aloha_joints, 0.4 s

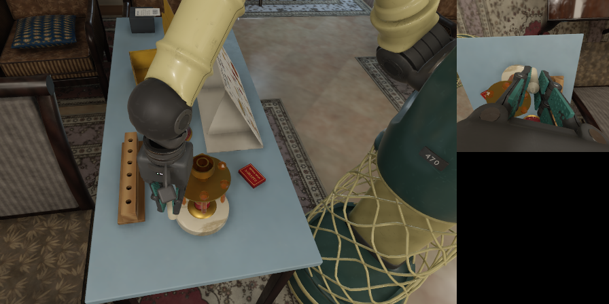R joints 144 15 15 103 -29 -47 -26, 747 -213 236, 1 0 -100, 76 -65 1, 17. Torso joints 585. Base. Camera 850 91 747, -40 -52 -76, -84 53 7
[2.520, 0.261, 0.255, 1.798, -0.504, -0.823, -0.446, 0.15, 0.585, 0.000, 0.000, 0.000]

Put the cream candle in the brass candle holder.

[2.722, 0.309, 0.186, 1.932, -0.477, -0.888, -0.370, 0.00, 0.585, 0.000, 0.000, 0.000]
